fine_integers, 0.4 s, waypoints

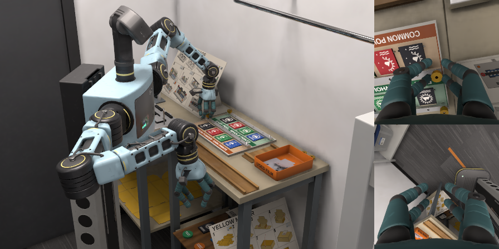R 364 -298 191, 17 0 -98, -98 0 -17, 30, tips 19 -23 131, 19 23 131, -19 23 131, -19 -23 131. L 198 610 38, -8 -6 -99, -56 83 0, 16, tips 18 16 131, 19 -16 131, -19 -17 131, -19 17 131. Base. Camera 636 -1456 1018, -22 87 -44, 97 24 -2
36432,-29790,19118,-21342,21271,-1880,3013,1866,-2311,13117,1857,2322,13094,-1857,2290,13129,-1857,-2291,13131,19797,61003,3822,8908,-29091,516,1551,1810,1575,13093,1857,-1596,13105,-1857,-1696,13136,-1857,1727,13141,0,0,0

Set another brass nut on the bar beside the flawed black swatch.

36457,-29839,19107,-21332,21264,-1856,3108,1865,-2298,13114,1857,2392,13146,-1857,2291,13124,-1857,-2348,13064,19797,61003,3222,8808,-29106,485,1573,1806,1587,13097,1857,-1589,13097,-1857,-38,12453,-1857,-87,12449,15,19,-6
